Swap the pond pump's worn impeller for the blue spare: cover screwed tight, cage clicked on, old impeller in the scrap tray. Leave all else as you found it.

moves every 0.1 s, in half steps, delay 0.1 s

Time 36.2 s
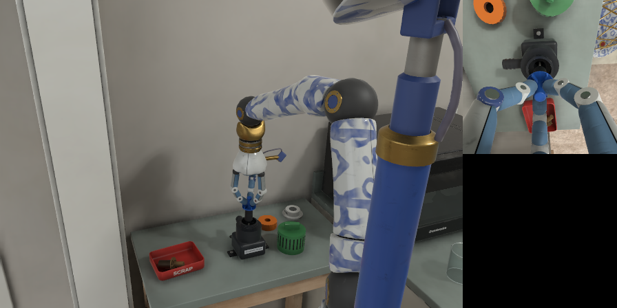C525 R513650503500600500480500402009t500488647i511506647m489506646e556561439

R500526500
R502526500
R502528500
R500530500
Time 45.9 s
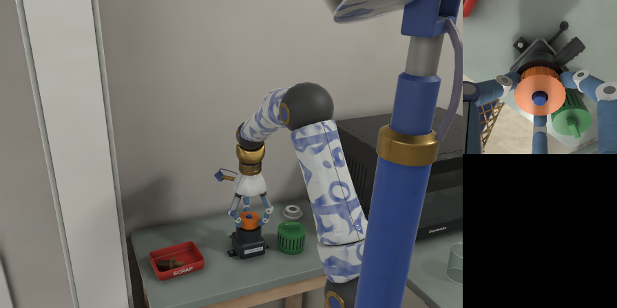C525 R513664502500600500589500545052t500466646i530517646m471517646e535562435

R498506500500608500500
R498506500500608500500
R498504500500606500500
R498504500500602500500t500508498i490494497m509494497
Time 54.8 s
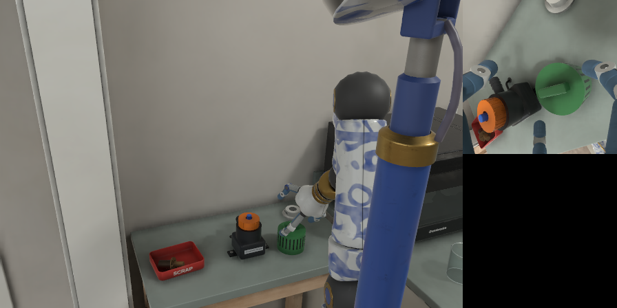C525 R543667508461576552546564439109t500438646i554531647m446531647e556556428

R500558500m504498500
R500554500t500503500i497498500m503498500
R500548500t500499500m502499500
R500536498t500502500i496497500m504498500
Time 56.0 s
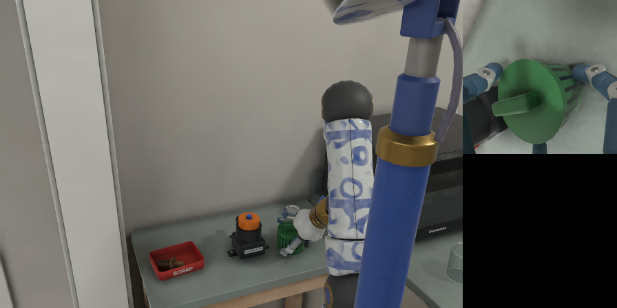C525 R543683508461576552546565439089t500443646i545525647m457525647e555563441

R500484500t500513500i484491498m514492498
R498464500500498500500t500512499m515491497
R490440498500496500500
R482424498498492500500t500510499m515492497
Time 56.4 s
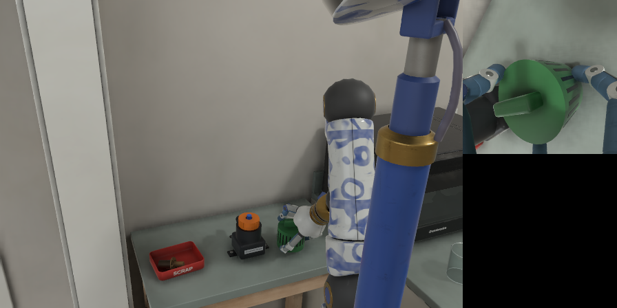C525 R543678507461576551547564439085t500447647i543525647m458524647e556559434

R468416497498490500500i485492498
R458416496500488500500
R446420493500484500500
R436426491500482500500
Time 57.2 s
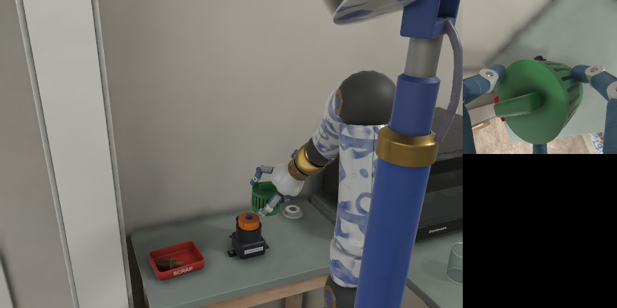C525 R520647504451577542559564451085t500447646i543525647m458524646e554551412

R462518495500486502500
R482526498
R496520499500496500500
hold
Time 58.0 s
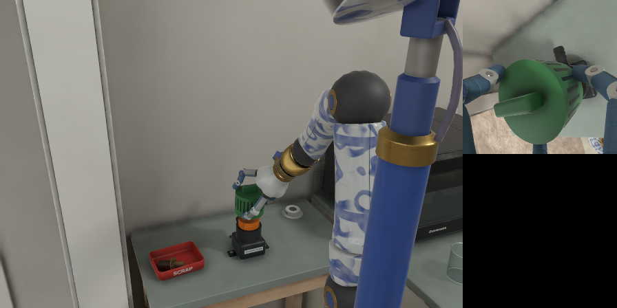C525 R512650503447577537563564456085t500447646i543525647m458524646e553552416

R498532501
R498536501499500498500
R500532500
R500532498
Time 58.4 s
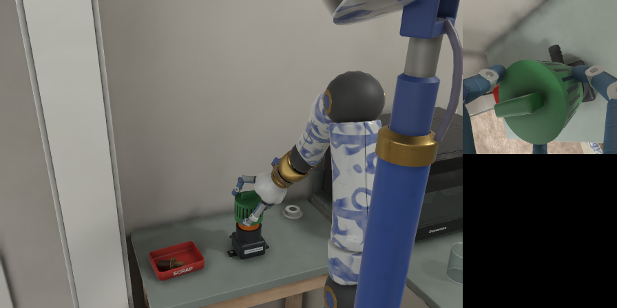C525 R512657503449578536564563456085t500448646i543525647m458524647e551554420

R500532498
R500532500
R502526500m516493498
R502516500
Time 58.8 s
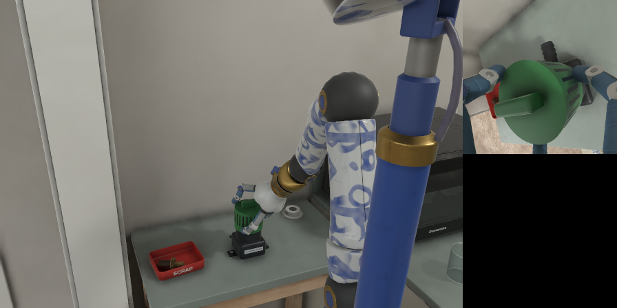C525 R512663503449578536564563456085t500448646i543525647m458525647e551555425

hold
R500504500
hold
R500506500t500514499i479490496m521490496
R500512500t500527495i464482488m536482488
R500520500t500539490i452475478m548475477
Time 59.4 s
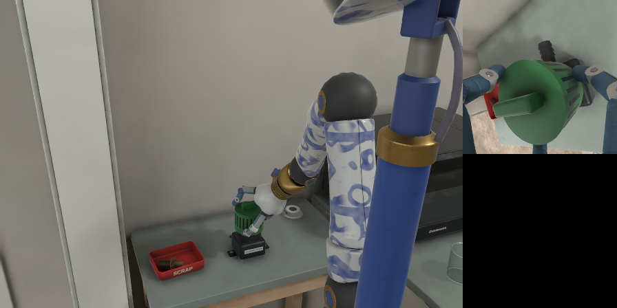C525 R512664503449578536564563456084t500447646i543525646m458524646e550555425

R498526500t500540489i452475478
R498530501i454474478m546475478
R498532500
R498534501i454477479
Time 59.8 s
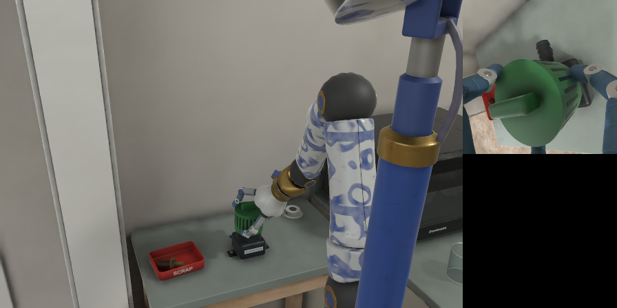C525 R513665503449578537564563456083t500444646i542520645m458519645e550556427

hold
R495528503
R495520503
R495510503
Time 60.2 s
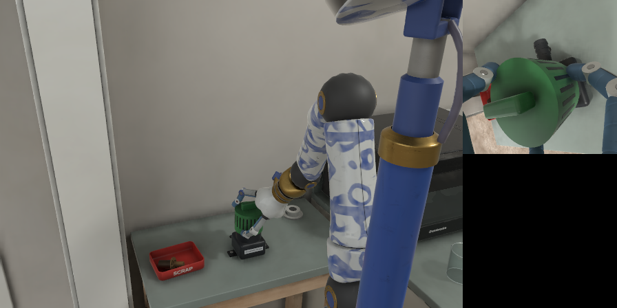C525 R513666502449578537564563456083t500442645i542517644m458517644e550556427

R495502503
R495494503
R496492501
R498492501t500540490i453475478m546475478
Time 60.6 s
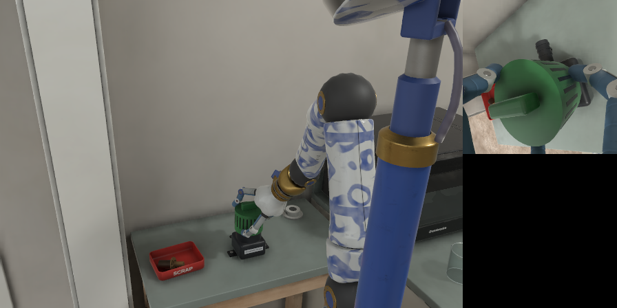C525 R512664503449578536564562455082t500447646i542522645m459522645e550555425

hold
Ri453472476m547472476
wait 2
R500500500t500519497i474484493m526484493
R500502498t500499500i500500501m500500501
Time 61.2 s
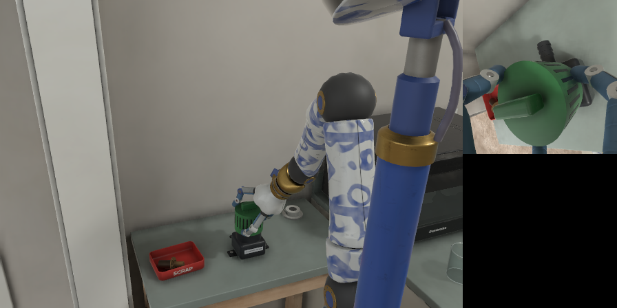C525 R512664503449579536564562455082t500449646i542524646m458523646e550555425

R500504498i501500500
R500504500t500499500i501500500m499501500
Rt500499500i500501500m499501500
Rt500499500i501501500m498501500
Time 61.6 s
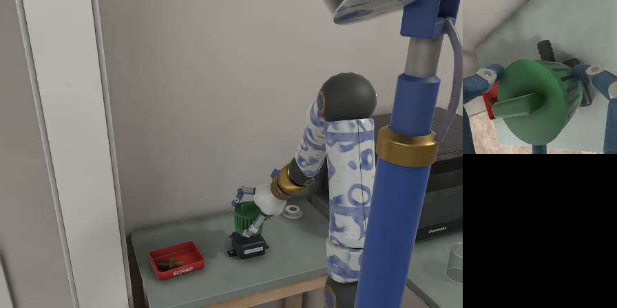C525 R512664503449578536564563455088t500445646i545525646m456524646e550555425

Rt500493500i507505500m492505500
Rt500487500i514509500m487509500
R500498500t500491500i511507500m490507500
R500482500t500497500i505503500
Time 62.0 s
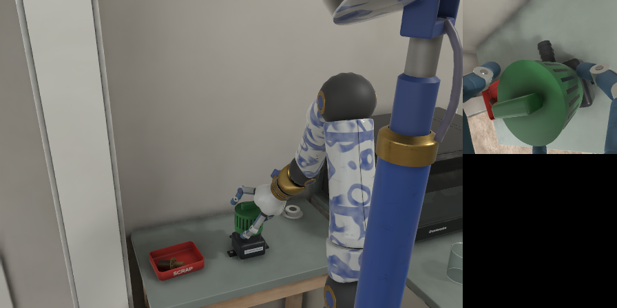C525 R512664503449578536564563456110t500435646i554531647m447531647e550555425

R500462500
R500448498502500500500
R503438497503500503500
R510426492504500507500t500498500i502501500m498501500
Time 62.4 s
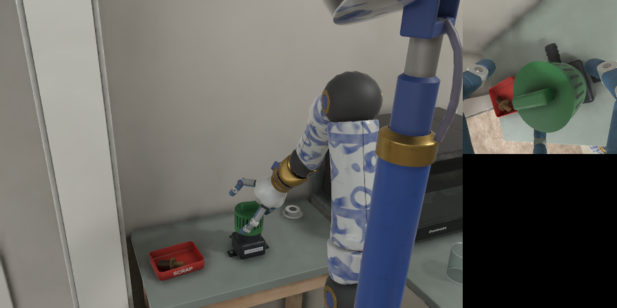C525 R512655503448577537564564456114t500435646i557532646m444533647e552553417

R519418488506500510500t500499500i500501500m499500500
R522418485507500512500t500495500i504503500m495502500
R522424485507500512500m496502500
R519440488505500512500
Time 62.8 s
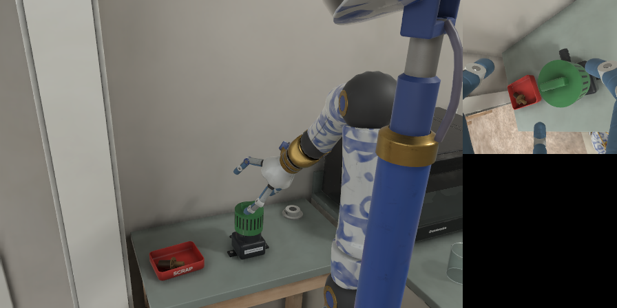C525 R516637500443571541559570459121t500432646i559534647m441534647e557550403

R512460491504498509500
R507482496503498505500
R502496500501500502500
hold
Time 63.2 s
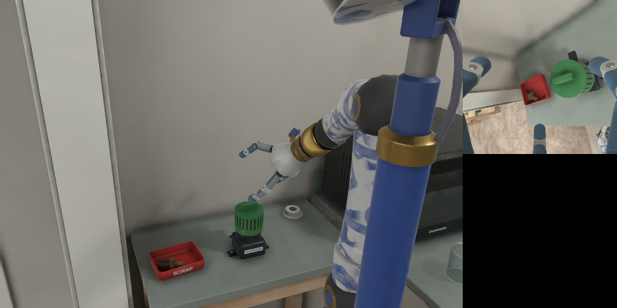C525 R519629498439567543555574462124t500430646i561535647m439535647e558550399

hold
R500502500
hold
hold
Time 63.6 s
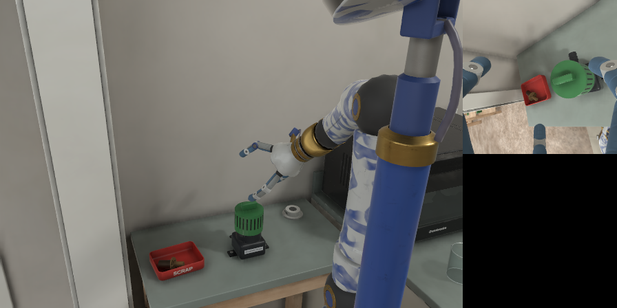C525 R518629498439567543555574462124t500430646i561535647m439535647e558550399

hold
hold
hold
hold
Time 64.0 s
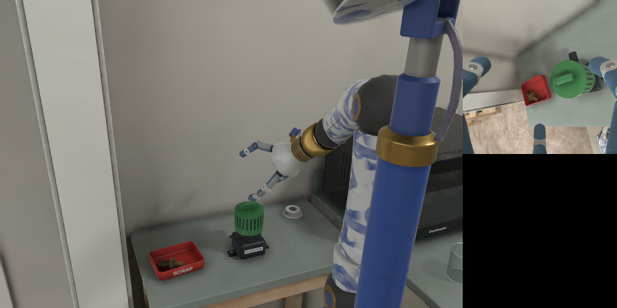C525 R518629498439567543555574462124t500430646i561535647m439535647e558550399

hold
hold
hold
hold
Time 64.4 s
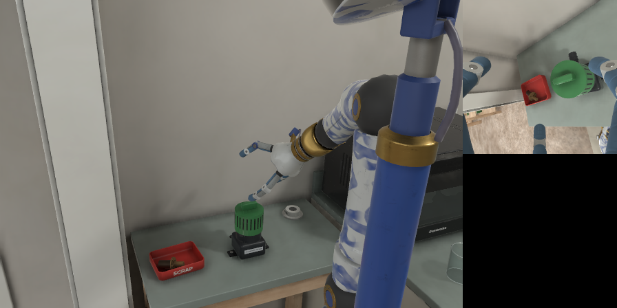C525 R518629498439567543555574462124t500430646i561535647m439535647e558550399

done
